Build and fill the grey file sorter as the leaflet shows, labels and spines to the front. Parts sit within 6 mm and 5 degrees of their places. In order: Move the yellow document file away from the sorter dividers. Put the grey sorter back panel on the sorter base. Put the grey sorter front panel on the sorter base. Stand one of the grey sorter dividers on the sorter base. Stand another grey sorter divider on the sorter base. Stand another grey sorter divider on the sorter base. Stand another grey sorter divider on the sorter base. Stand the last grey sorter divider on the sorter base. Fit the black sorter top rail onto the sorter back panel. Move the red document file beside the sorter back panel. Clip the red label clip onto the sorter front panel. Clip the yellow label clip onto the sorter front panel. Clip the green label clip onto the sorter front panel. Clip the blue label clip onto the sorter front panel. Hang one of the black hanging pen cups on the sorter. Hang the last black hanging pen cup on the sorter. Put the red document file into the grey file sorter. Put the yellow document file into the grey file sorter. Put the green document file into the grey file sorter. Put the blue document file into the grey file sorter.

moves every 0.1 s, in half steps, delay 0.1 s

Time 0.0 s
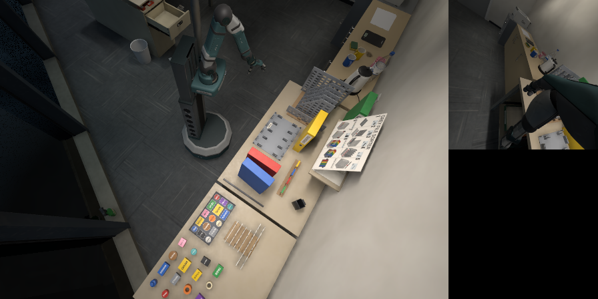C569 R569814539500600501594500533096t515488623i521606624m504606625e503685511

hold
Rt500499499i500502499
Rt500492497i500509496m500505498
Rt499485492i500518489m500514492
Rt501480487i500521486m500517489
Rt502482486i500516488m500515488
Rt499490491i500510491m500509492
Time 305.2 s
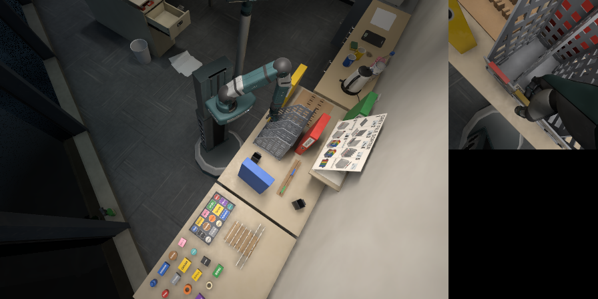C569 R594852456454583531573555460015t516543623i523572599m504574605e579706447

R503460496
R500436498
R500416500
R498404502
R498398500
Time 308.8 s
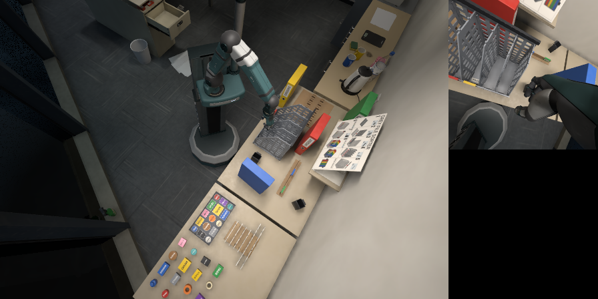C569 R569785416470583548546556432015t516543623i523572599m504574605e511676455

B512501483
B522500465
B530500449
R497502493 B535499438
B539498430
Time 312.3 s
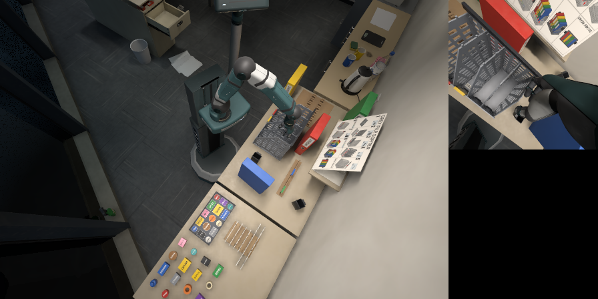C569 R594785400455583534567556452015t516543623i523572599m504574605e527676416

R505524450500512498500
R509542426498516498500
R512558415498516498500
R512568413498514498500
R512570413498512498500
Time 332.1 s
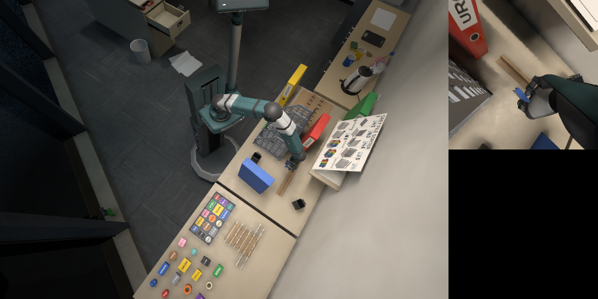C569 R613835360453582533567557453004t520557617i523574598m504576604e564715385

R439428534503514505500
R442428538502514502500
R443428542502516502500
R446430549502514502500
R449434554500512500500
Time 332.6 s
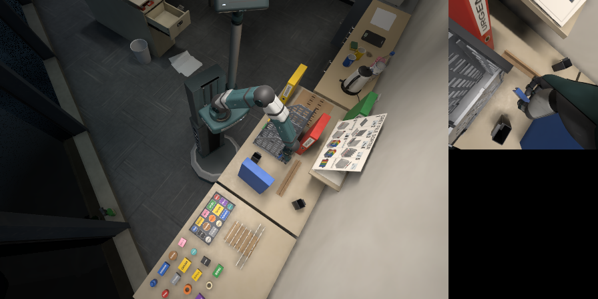C569 R599818369456580540559559446004t520557617i523574598m504576604e550695393

R450438560500510500500
R451442566500506500500
R454452575500502498500
R455464581498500498500
R458478586500494498500
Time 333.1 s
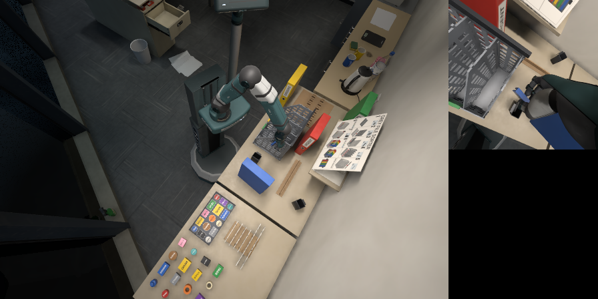C569 R584802388461582543556558441004t520557617i523574598m504576604e533680407

R459494590500488498500
R465514589500484498500
R468534586500482498500
R474554577500480500500
R480570565500480500500
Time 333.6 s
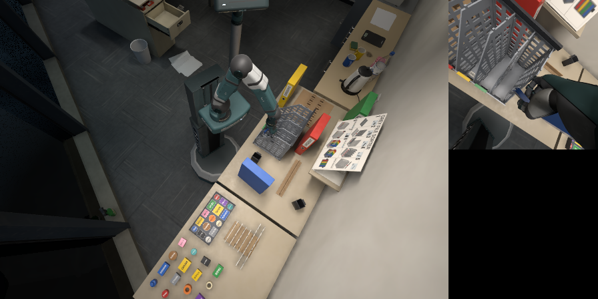C569 R575803409459583538564556447004t520557617i523574598m504576604e523675418

R484580552500484500500
R488582541500488498500
R493578529500490498500
R494576521500492498500
R497576516
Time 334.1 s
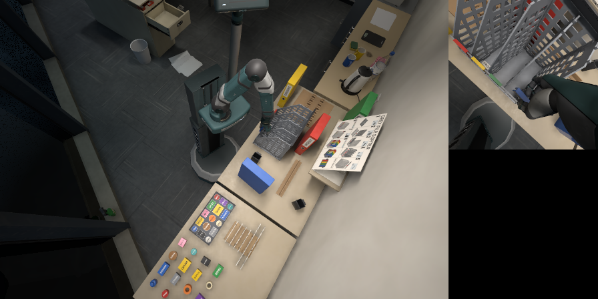C569 R571825421454583531571556457003t520557617i523574598m504576604e540682419

R498574510500498500500
R497564506500498500500
R497550504
R500530502
R500512500
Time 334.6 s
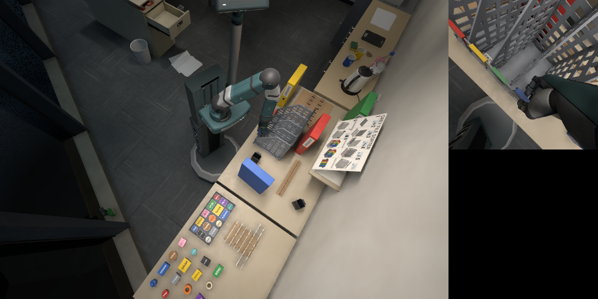C569 R570842424453583530572556459003t520557617i523574598m504576604e558694418

hold
hold
R498506498500496500500
R498514498500492502500
R500516498
R500514498
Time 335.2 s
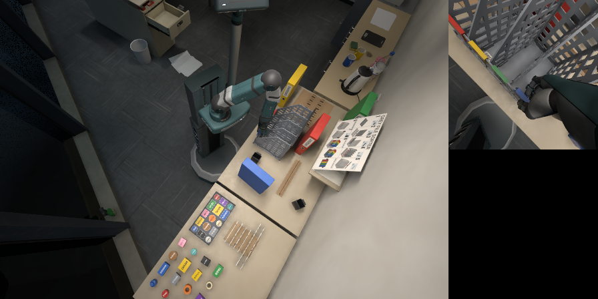C569 R570844423452583529573556461003t520557617i523574598m504576604e561697417

R500512500
R500512500
hold
hold
hold
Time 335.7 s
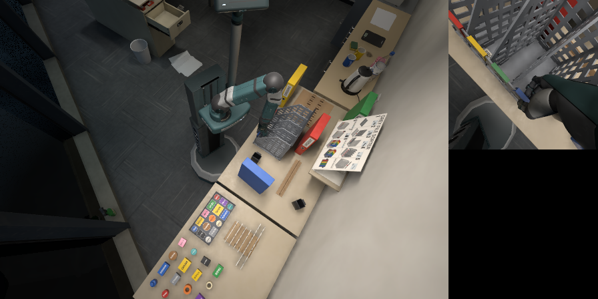C569 R570847423451583529573556461003t520557617i523574598m504576604e564700417

R498500500
hold
R500510500
R500520500
R500526500
R500524500
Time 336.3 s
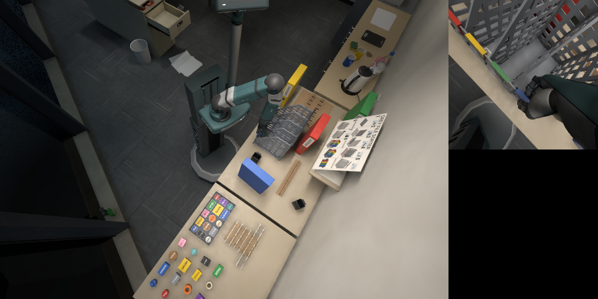C569 R570849423451583529573556461003t520557617i523574598m504576604e566702417

R500514500
hold
R498500500
hold
Rt497490505i500499500m500499500
Rt496490505m500499500
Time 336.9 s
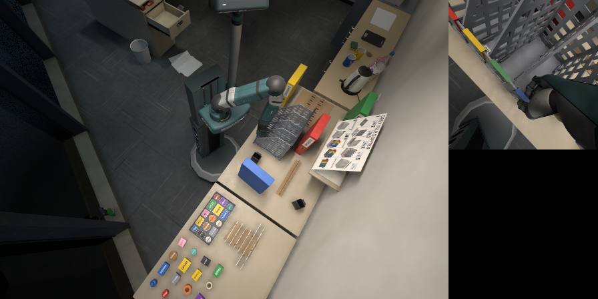C569 R570853423451583529573556461004t520556617i523574598m504576604e568705417

Rt495490505i500501500m500501500
Rt497490504i500501500m500501500
Rt499494502
Rt500497501
hold
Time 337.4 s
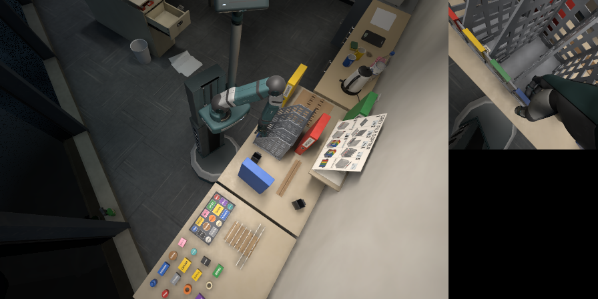C569 R570853423451583529573556461017t516543623i523574598m504576604e568705417

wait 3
R502494498
R504482499
R502454498
R502428498
R501406496
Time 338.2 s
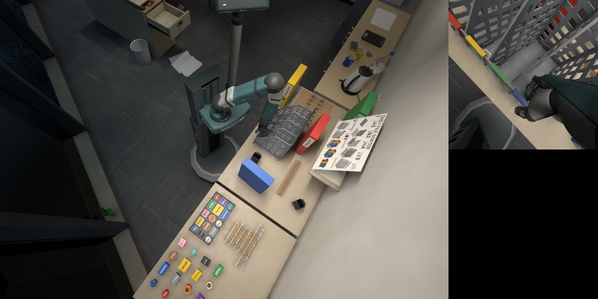C569 R571846423452583529573556461018t516543624i523574598m504576604e565701417

R501394494500498500500
R504392491500494500500
R509390485500490500500
R515394476498484500500
R521398465498478498500
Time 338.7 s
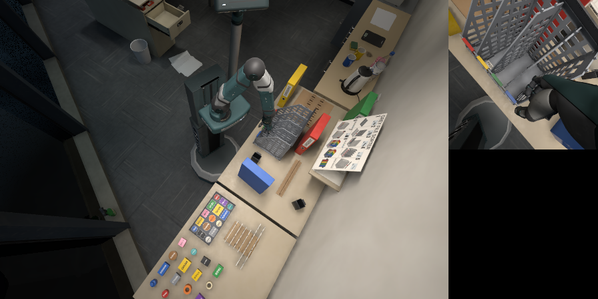C569 R572818420451584525576555464018t516543624i523574598m504576604e538681419

R525408450496470497500
R532418437495464495500
R536434423491458494500
R539450412489454494500
R540468406487452494500
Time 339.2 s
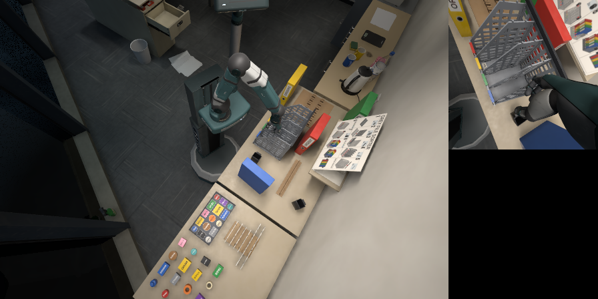C569 R579798406451587508585550484018t516543624i523574598m504576604e520674419

R540482402487450496500
R539494399485450495500
R539502399483450495500
R537510399482450497500
R537514399482450499500
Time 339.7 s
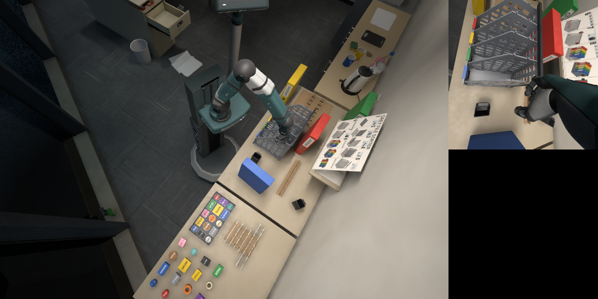C569 R591794377460587472586546521018t516543624i523574598m504576604e526677413

R538520401482450499500
R538524403480452500500
R538528403480452500500
R538532403479452502500
R540536404479450504500
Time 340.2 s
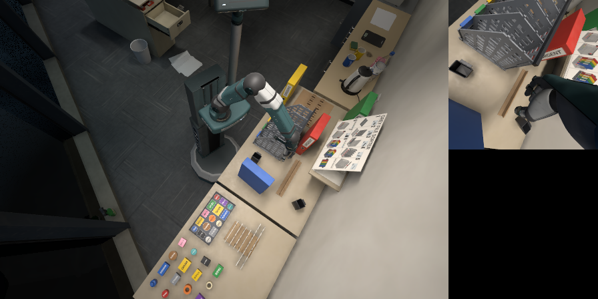C569 R602799350478580444570553548018t516543624i523574598m504576604e538684401

R542540406481450505500
R543542410480452507500
R545544413480452507500
R546548413480452507500
R546552415482452509500
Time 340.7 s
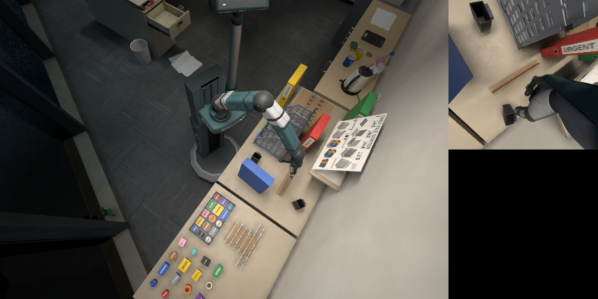C569 R615810325503568427541566563018t516543624i523574598m504576604e549697388

R547554419482450511500
R551556422482450511500
R554562427484450511500
R555566431486452512500
R554570439488454512500
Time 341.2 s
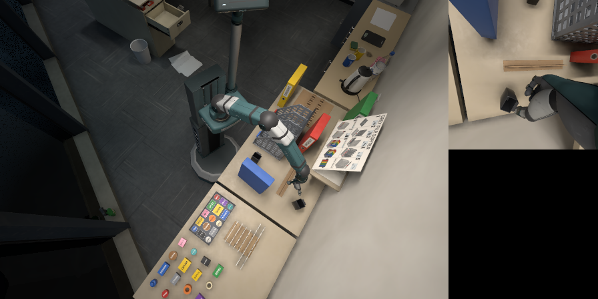C569 R629825304530559425504578563018t516543624i523574598m504576604e559719375

R550570448488458512500
R536558468493470507500
R521540486495482503500
R511520496
hold
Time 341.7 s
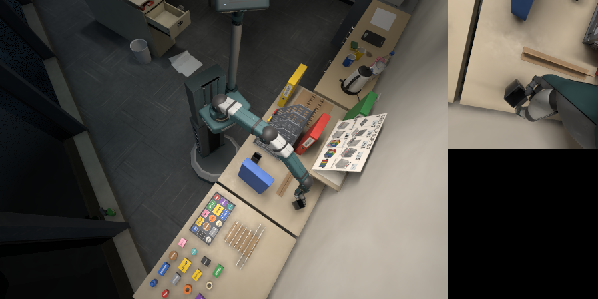C569 R639839294545557431481581555018t516543624i523574598m504576604e565745369

R502502500500500500500
hold
hold
hold
hold
R498520502500498500500
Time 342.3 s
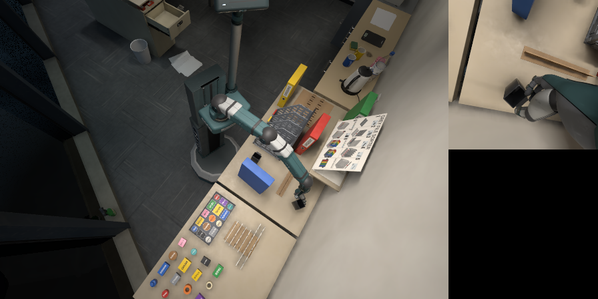C569 R640839294545557432481581555018t516543624i523574598m504576604e565747369

R497542504
R497552504500498500500
R500546502
R500536498
R501528496
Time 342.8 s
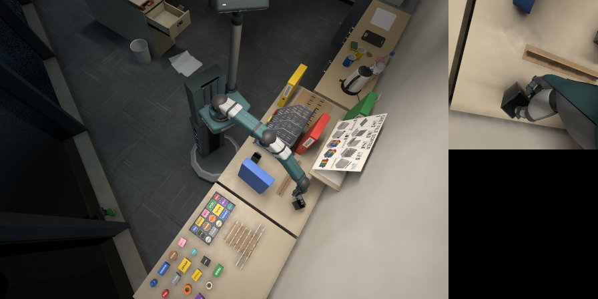C569 R639849295546557432480581554018t516543624i523574598m504576604e565754368

R501516496
hold
hold
hold
Rt502511496
hold
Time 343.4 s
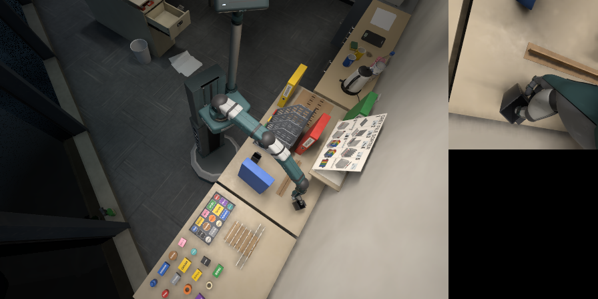C569 R639852294546557432480581554017t516543623i523574598m504576604e565758368

Rt502511495
Rt502511495
Rt502510495
Rt502508495
Rt501505496
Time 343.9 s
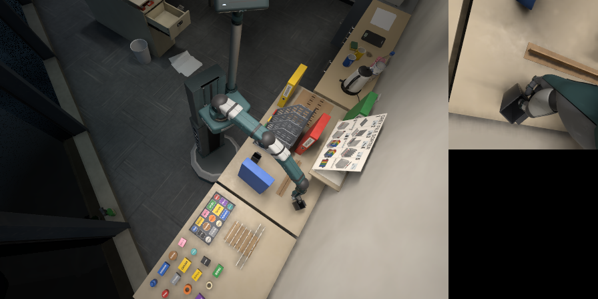C569 R639852294546557432480581554000t519560616i523574598m504576604e565758368

Rt501504496
Rt501505496
Rt501506495
Rt502508494
Rt502509493i500499500
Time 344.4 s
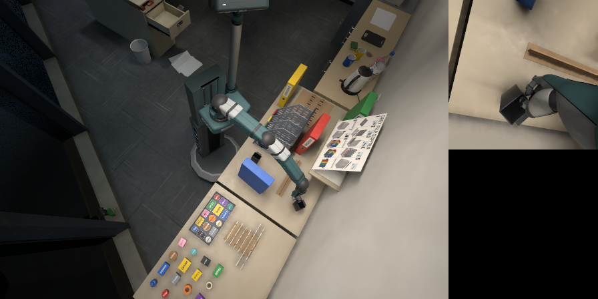C569 R639852294546557432480581554000t520563613i523575598m504576604e565758368

R500498500t502509493
R500490500
R497476504
R487462526503496505500
R476450551506490509500
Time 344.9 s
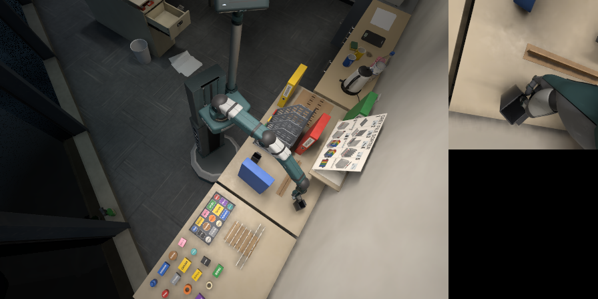C569 R639850294546557432480581554000t521564612i523575598m504577604e565755368

R465448571508488514500
R457452580510488514500
R451454580510488514500
R449454580508488514500
R449452578508488512500
